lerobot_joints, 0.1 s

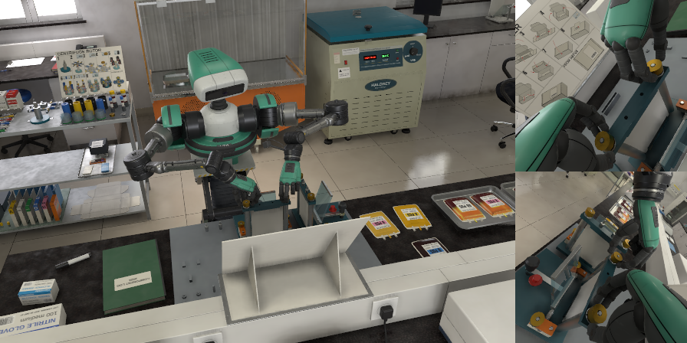R joints 93 30 -75 92 105 -71 -31, 479 26 225, 0 -1 -100, -1 100 -1, 28, tips 15 25 125, 24 68 125, 6 68 125, -10 40 61, -22 41 55. L joints 114 69 -97 123 80 -62 35, 479 178 223, -1 0 -100, -91 41 1, 27, tips 15 -26 125, 24 -68 125, 6 -68 125, -10 -40 60, -21 -39 54. Torso joints 241. Base. Camera 1816 -171 1187, -84 15 -52, 21 98 -4
{"right_j1.pos": 93.5, "right_j2.pos": 29.9, "right_j3.pos": -75.1, "right_j4.pos": 91.5, "right_j5.pos": 105.2, "right_j6.pos": -71.1, "right_j7.pos": -30.5, "right_grip.pos": 29, "right_thumb_x.pos": 14.7, "right_thumb_y.pos": 24.9, "right_thumb_z.pos": 124.6, "right_index_x.pos": 23.9, "right_index_y.pos": 67.6, "right_index_z.pos": 125.0, "right_middle_x.pos": 6.3, "right_middle_y.pos": 68.3, "right_middle_z.pos": 125.1, "right_ring_x.pos": -10.1, "right_ring_y.pos": 39.7, "right_ring_z.pos": 60.8, "right_little_x.pos": -22.2, "right_little_y.pos": 40.6, "right_little_z.pos": 54.7, "left_j1.pos": 113.7, "left_j2.pos": 68.6, "left_j3.pos": -97.1, "left_j4.pos": 122.8, "left_j5.pos": 79.9, "left_j6.pos": -62.1, "left_j7.pos": 34.5, "left_grip.pos": 28, "left_thumb_x.pos": 15.3, "left_thumb_y.pos": -25.5, "left_thumb_z.pos": 124.6, "left_index_x.pos": 23.6, "left_index_y.pos": -67.6, "left_index_z.pos": 125.1, "left_middle_x.pos": 6.5, "left_middle_y.pos": -67.6, "left_middle_z.pos": 125.0, "left_ring_x.pos": -9.7, "left_ring_y.pos": -40.5, "left_ring_z.pos": 59.7, "left_little_x.pos": -21.4, "left_little_y.pos": -38.9, "left_little_z.pos": 53.8, "t1.pos": 240.9, "forward.pos": 0.0, "left.pos": 0.0, "turn_left.pos": 0.0}

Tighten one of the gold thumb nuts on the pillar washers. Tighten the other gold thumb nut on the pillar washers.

{"right_j1.pos": 93.5, "right_j2.pos": 21.1, "right_j3.pos": -73.2, "right_j4.pos": 76.8, "right_j5.pos": 114.9, "right_j6.pos": -86.3, "right_j7.pos": -60.1, "right_grip.pos": 25, "right_thumb_x.pos": 14.7, "right_thumb_y.pos": 28.9, "right_thumb_z.pos": 124.6, "right_index_x.pos": 23.9, "right_index_y.pos": 65.6, "right_index_z.pos": 125.0, "right_middle_x.pos": 6.3, "right_middle_y.pos": 65.3, "right_middle_z.pos": 125.1, "right_ring_x.pos": -10.1, "right_ring_y.pos": 40.7, "right_ring_z.pos": 65.8, "right_little_x.pos": -21.2, "right_little_y.pos": 38.6, "right_little_z.pos": 59.7, "left_j1.pos": 116.9, "left_j2.pos": 62.5, "left_j3.pos": -99.1, "left_j4.pos": 125.9, "left_j5.pos": 68.1, "left_j6.pos": -76.7, "left_j7.pos": 69.6, "left_grip.pos": 24, "left_thumb_x.pos": 15.3, "left_thumb_y.pos": -29.5, "left_thumb_z.pos": 123.6, "left_index_x.pos": 23.6, "left_index_y.pos": -64.6, "left_index_z.pos": 125.1, "left_middle_x.pos": 6.5, "left_middle_y.pos": -64.6, "left_middle_z.pos": 124.9, "left_ring_x.pos": -9.7, "left_ring_y.pos": -40.5, "left_ring_z.pos": 65.7, "left_little_x.pos": -21.4, "left_little_y.pos": -38.9, "left_little_z.pos": 59.8, "t1.pos": 238.3, "forward.pos": -0.2, "left.pos": 0.0, "turn_left.pos": 0.0}
